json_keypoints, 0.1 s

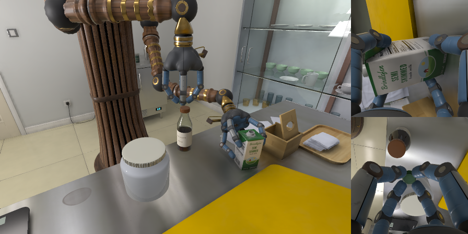R 836 -7 256, 0 0 -100, 83 -56 0, 22, tips 0 -21 178, 20 -1 177, 0 20 178, -21 0 178. L 1005 174 69, 84 -39 -38, -54 -53 -65, 99, tips 0 59 179, 57 1 179, -1 -60 180, -58 -1 180. Camera 1351 -370 508, -75 48 -46, 54 84 -1
{"right": {"points": [836.1, -7.4, 375.6, 818.9, 4.9, 255.6, 853.7, -18.6, 255.6], "thumb": [0.0, -21.2, 177.9], "index": [20.3, -0.7, 177.4], "middle": [-0.5, 20.5, 177.6], "ring": [-21.3, -0.1, 177.7]}, "left": {"points": [903.9, 221.2, 113.9, 972.4, 142.4, 29.8, 1036.9, 205.6, 107.9], "thumb": [0.0, 59.0, 179.4], "index": [56.9, 0.6, 179.3], "middle": [-1.4, -60.0, 179.7], "ring": [-58.4, -1.0, 179.6]}}

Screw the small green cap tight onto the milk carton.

{"right": {"points": [835.5, -7.5, 375.6, 824.4, 0.6, 255.6, 847.0, -14.6, 255.6], "thumb": [0.0, -14.2, 174.4], "index": [11.4, -1.4, 172.6], "middle": [-1.1, 10.5, 172.6], "ring": [-11.1, 0.2, 172.6]}, "left": {"points": [904.2, 221.6, 111.8, 976.3, 146.6, 32.1, 1033.4, 202.3, 101.2], "thumb": [0.0, 49.0, 177.4], "index": [46.9, -0.4, 176.3], "middle": [0.6, -46.0, 176.7], "ring": [-46.4, 0.0, 176.6]}}
